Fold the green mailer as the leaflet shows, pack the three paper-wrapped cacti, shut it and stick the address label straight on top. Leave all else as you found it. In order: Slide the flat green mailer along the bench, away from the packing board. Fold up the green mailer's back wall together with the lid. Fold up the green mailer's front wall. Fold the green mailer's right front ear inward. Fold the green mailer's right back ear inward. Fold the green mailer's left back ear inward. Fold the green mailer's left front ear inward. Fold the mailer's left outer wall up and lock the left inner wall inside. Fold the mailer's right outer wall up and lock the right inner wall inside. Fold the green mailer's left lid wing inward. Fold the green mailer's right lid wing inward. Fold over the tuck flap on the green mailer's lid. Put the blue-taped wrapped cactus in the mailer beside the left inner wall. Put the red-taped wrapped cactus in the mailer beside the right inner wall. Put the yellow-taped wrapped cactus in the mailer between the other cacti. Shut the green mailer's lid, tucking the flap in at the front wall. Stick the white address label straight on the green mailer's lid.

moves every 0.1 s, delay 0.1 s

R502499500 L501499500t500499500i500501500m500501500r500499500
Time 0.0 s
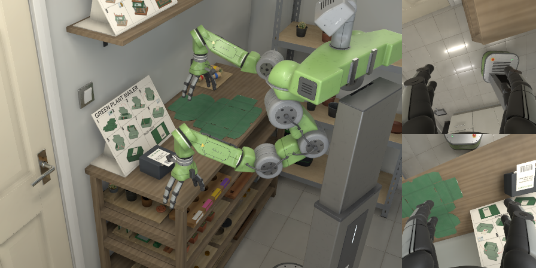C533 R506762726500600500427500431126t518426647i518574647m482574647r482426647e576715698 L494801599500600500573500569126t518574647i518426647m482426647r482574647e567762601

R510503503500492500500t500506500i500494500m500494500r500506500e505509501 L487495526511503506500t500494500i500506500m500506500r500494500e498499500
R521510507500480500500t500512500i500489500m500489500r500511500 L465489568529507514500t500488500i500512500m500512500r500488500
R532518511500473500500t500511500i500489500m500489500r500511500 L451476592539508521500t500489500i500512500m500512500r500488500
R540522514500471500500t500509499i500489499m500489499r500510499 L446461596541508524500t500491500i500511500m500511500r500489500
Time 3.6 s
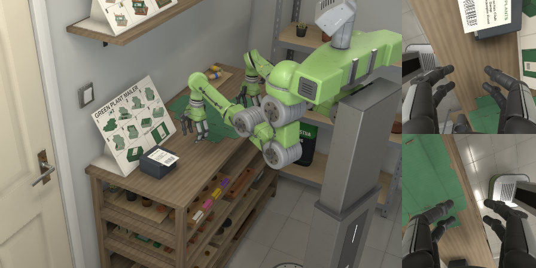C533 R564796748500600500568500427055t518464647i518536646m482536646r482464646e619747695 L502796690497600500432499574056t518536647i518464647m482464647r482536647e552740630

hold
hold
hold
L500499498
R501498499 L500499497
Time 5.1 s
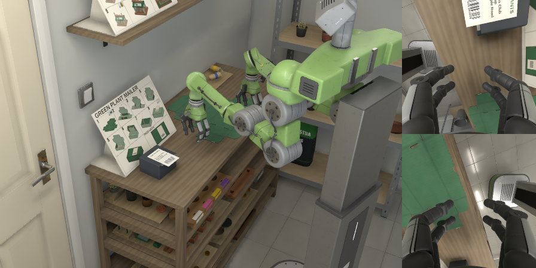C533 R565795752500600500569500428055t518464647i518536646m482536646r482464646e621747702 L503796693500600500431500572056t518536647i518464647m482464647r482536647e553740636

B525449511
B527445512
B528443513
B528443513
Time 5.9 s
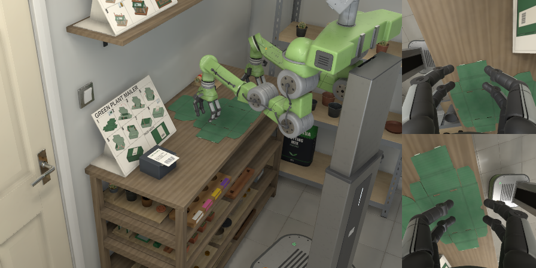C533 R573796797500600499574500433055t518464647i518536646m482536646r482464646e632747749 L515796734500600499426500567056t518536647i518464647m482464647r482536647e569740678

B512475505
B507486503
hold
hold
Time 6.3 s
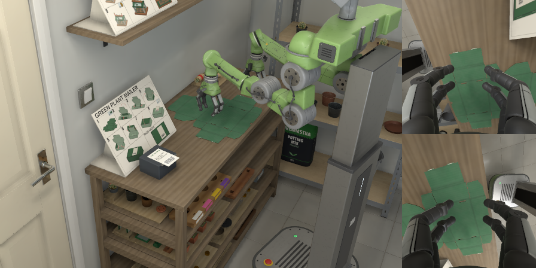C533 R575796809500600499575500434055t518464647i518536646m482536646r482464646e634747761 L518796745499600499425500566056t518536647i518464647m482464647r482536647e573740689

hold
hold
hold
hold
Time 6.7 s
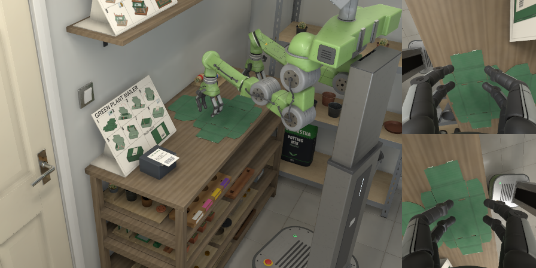C533 R574795807500600500575500434055t518464647i518536646m482536646r482464646e634747761 L518796743500600500425500566056t518536647i518464647m482464647r482536647e573740689

hold
hold
hold
hold
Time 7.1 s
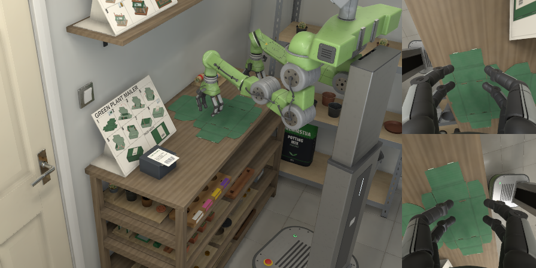C533 R574796808500600500575500434055t518464647i518536646m482536646r482464646e634747761 L518796744500600499425500566056t518536647i518464647m482464647r482536647e573740690

R501501499 L501501499
R501507500e499507501 L501507500e499507501
R501514500e499514501 L501514500e499515501
R501517500e499518501 L501517500e499518501
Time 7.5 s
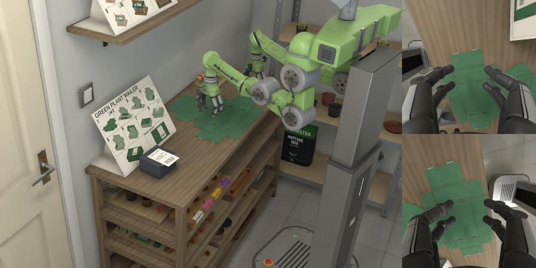C533 R574797808500600500575500434055t518464647i518536646m482536646r482464646e634748761 L518797744500600500425500566056t518536647i518464647m482464647r482536647e573741690

R500513499e499515501 L500513499e499515501
R500506499 L500506499
hold
hold
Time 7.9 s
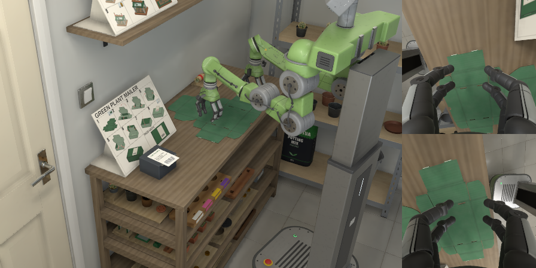C533 R574803808500600500575500434055t518464647i518536646m482536646r482464646e634754761 L518803744500600500425500566056t518536647i518464647m482464647r482536647e573747690

hold
hold
R493502510502499503500 L492504504503496503500
R484506522503498506500 L483508509505492506500
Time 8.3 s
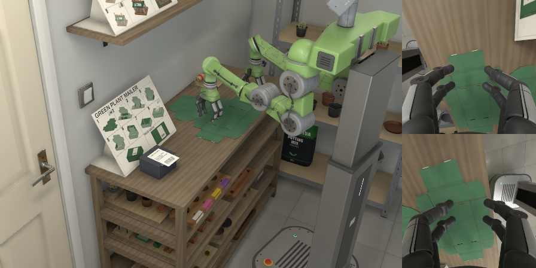C533 R574803808500600500575500434055t518464647i518536646m482536646r482464646e634754761 L518803744500600500425500566056t518536647i518464647m482464647r482536647e573747690

R477509531504498507500 L477513514506491507500
R472511537504499507500 L473516518506490507500
R470511540505498507500 L471517519506490508500
R471511540505498507500 L472519518507491508500
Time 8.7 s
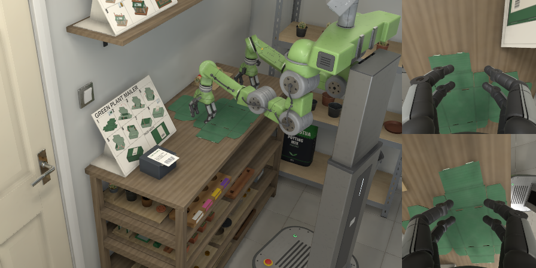C533 R562807823490599505577511437055t518464647i518536646m482536646r482464646e625756771 L506809751489599507416487553056t518536647i518464647m482464647r482536647e568754693

R472511539505498508500 L478524513507491508500
R472512538505498508500 L484528509507490508500
R475518534505498508500 L492526503507490508500
R479525529505499508500 L498521499506491507500
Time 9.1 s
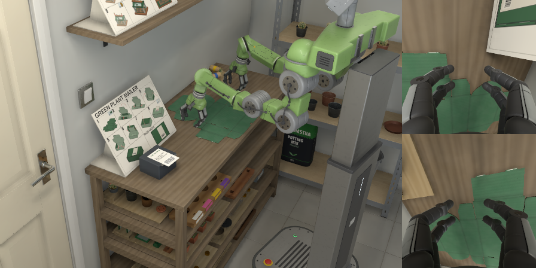C533 R551812838482598510577520440055t518464647i518536646m482536646r482464646e619755779 L497819757478597513412475541056t518536647i518464647m482464647r482536647e567759694

R488527517505499508500e495501509 L501516498504495505500e507525495
R496524507505498507500 L501512498
R500519501504499505500 L501506499
R500513499 L501504499
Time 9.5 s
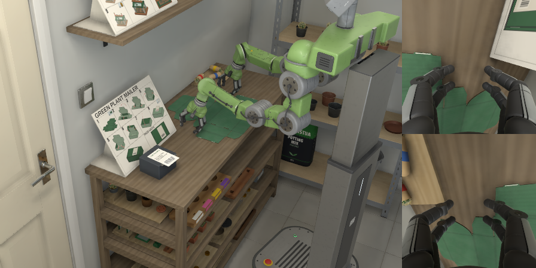C533 R544823847472595515576531443056t518464647i518536646m482536646r482464646e617755784 L496826757470594516411466531055t518536647i518465646m482464647r482536647e570768692

R500508499 Li500498501
R500504499 Li500497501
Li500496501
Ri500502501
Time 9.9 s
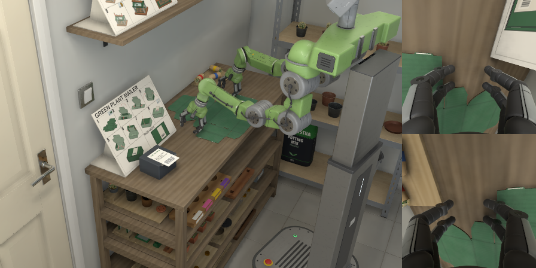C533 R544826847470594517575534444055t518464647i518535646m482536646r482464646e618757783 L496826757470594516411466531054t518536647i518466646m482464647r482536647e570768692

R502504498e502508499 L502503498i500495502e500500500
R511502494i500502502e510514493 L510502494e508503493
R521501488i500503502e519519486 L521500488i500494502e517508486
R531500482 L532500482
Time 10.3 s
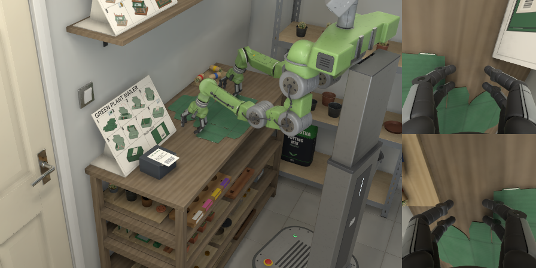C533 R547826846470594517576534444052t518464647i518532646m482535646r482464646e619760782 L498826755470594516411466532052t518536647i518468646m482464647r482536647e571769691

R539500478i500507501 L539500478i500492501
R541500477i500507501 L541501477i500491501
R538501479i500507501 L538501479
R530502483i500506501 L530502483
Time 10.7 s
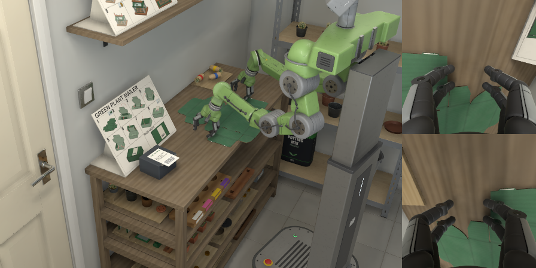C533 R562825837469594517575535444055t518464647i518535647m482536646r482464646e632770771 L514825747469594517412465531055t518536647i518465647m482464647r482536647e583773681

R522502488 L522503488i500494500
R512502494i500506500 L512503494
R504502497
hold
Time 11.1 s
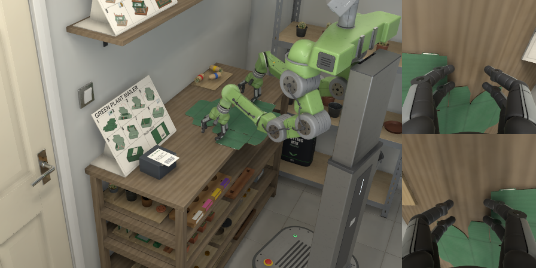C533 R570825834470594517575535444055t518464647i518536647m482536646r482464646e640773765 L522826743469594516412466531055t518536647i518465646m482464647r482536647e590774674

Li500492501
R502501497499499499500t500497500i500509500m500503500r500497500 L502500499500500499500t500503500i500490500m500497500r500503500
R503494488498498496500t500492500i500515500m500509500r500492500 L501494499498501497500t500504500i500487500m500496500r500504500
R503488478496497493500t500488500i500522499m500513500r500488500 L499486501496502494500t500504500i500488500m500496500r500504500
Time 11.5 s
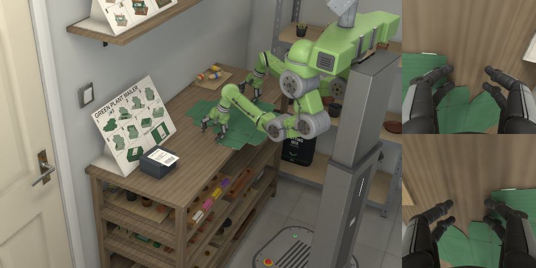C533 R570825832472595515577532445065t518461647i518542647m482538646r482461647e639772765 L522825743472595515411468533064t518538647i518458647m482462647r482538647e589773675

R504489464496497492500r500490500 L495479506496502493500i500496500
R506495452496497491500i500503500 L491478510496502493500i500504500
R507498447496496491500t500498500i500495500 L487481513496503493500i500506500
R507499447496496491500 L484486517496503493500i500506500
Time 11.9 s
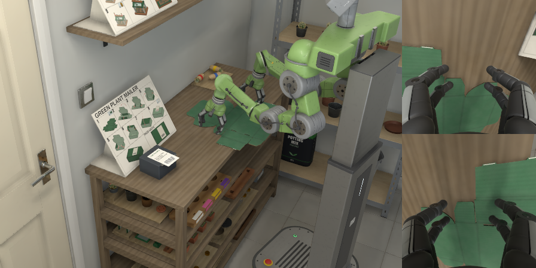C533 R572822816482598510582521447087t518452647i518555646m482548646r482452647e640771760 L519817746481598511410478537069t518540647i518455647m482460647r482540647e583768681

R506500447495496491500i500496500 L483491520496503493500
R506502450495496491500 L483493521496503493500
R505509463495496490500 L482495521496502493500
R503515478496497491500 L482496522497502494500
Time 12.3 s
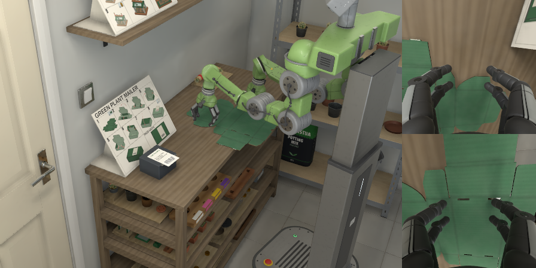C533 R576824793496600503587505452082t518451647i518550646m482549646r482452647e643771751 L511814756494600504410493542064t518540647i518460647m482460647r482540647e567758697

R502515490 L483498523497503494500
R502512496500499501500 L484500522496503494500
R504506497504499510500 L488501518497502494500
R507503496508500515500e518509490 L494505512497502494500e479487522
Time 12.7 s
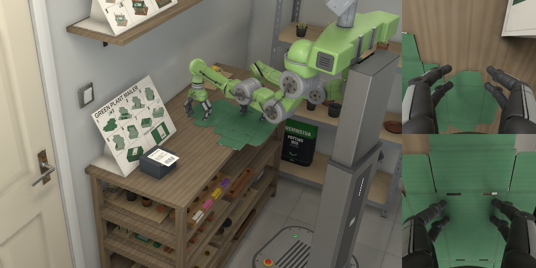C533 R576828791497600502588503453083t518451647i518550646m482550646r482452647e643772750 L504814764503600498411504545064t518540647i518460647m482460647r482540647e557750708

R507504496506500511500i500498501 L499517505498502495500
R504506497503500506500m500499501 L503528500498501496500
L511523494497500494500
R500508500500500499500m500501501 L518510491496500492500
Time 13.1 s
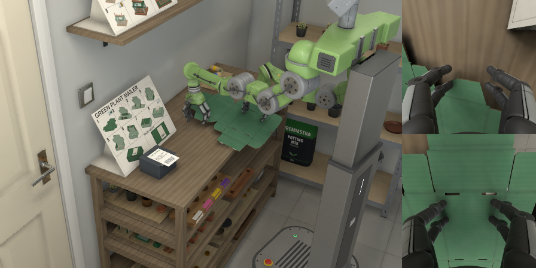C533 R577827790485598509587518454081t518451647i518548646m482548646r482450646e652774745 L506823765514599492413516547064t518540647i518460647m482460647r482540647e550748715

R500510500497500494500i500501501m500501502 L514503493
R499513500494500489500m500501502 L508497496
R500515500494500489500i500501501 L507482497500500499500
R501516499496501493500 L509466496r500495500
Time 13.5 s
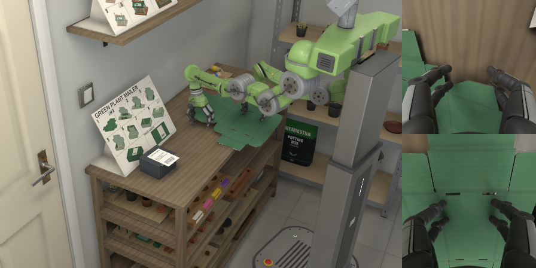C533 R576828791498600502589503454082t518451647i518549647m482549646r482452646e643771750 L510821763518598491414521546064t518540647i518460647m482460647r482544646e552748713

R503516498499501497500m500501501r500500501 L513457493500500501500
R505515497500501499500e502505498 L519455490501500502500r500495500e518504486
Re503507498 L525458487502500503500
Rm500500501r500499501 L530464485502500505500
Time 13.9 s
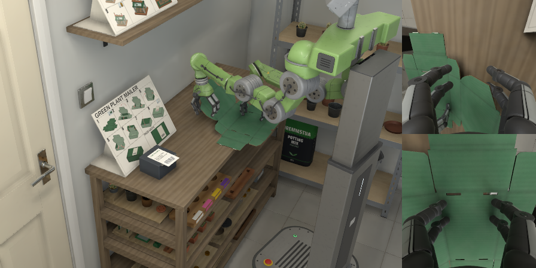C533 R576828791501600500589500454082t518451647i518550647m482549647r482452646e641770751 L517805759516598492413518546064t518540647i518460647m482460647r482540647e557747709

L535473485503500507500
Rm500500501r500499502 L538483484503500507500
Ri500499501e504506497 L538491485502501505500e532514474
L534497487502501503500
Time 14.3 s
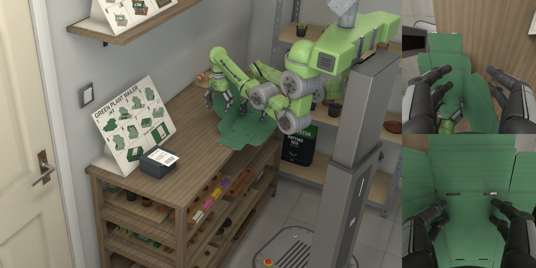C533 R576828791500600500589500454082t518451647i518549647m482549647r482452646e641770751 L531795752505600498412506546064t518540647i518460647m482460647r482541647e572749697

Ri500499500r500499501 L520499493
Rr500499501 L504500499499500500500
Rr500499501 L486502507498500498500r500496499
L472503513497500496500
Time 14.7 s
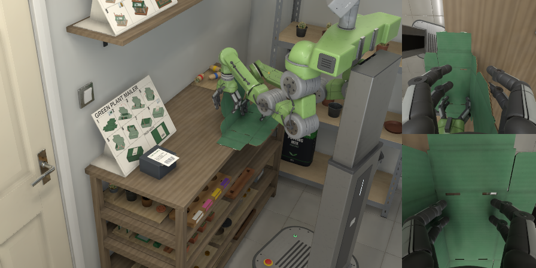C533 R576828790500600500589500454081t518451647i518548646m482548646r482451647e642770751 L536795750504600498412504547064t518540647i518460647m482460647r482540647e578753692

R503515498 L464506516497500494500
Ri500500501 L461511516497500493500r500497500
Rm500501501 L463520517497500493500
R504513498m500501501 L466529517497500494500
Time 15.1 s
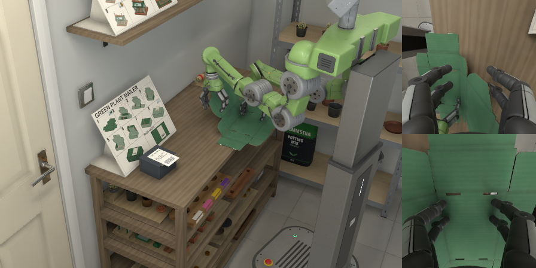C533 R576828791500600500589500454082t518451647i518549646m482549646r482452647e642770751 L523799756513599493413515546064t518540647i518460647m482460647r482538646e566749702

R504501501 L474531513498500497500r500499500
R505489506 L482528509500500499500
R508485514 L491517505501500500500r500502500
R512487520i500500499m500499499r500501499
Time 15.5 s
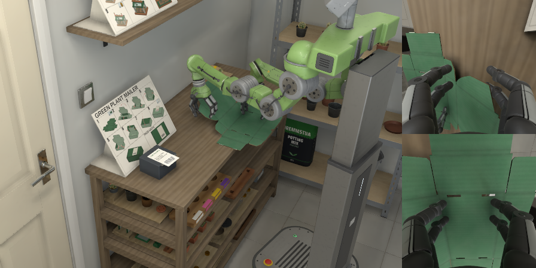C533 R577825794501600500588499453081t518451647i518549647m482550647r482450648e642769752 L512812762520597490414522546064t518540647i518460647m482460647r482538646e554750712

R515491522 Lr500502500
R515493525
R519497534
R523502543
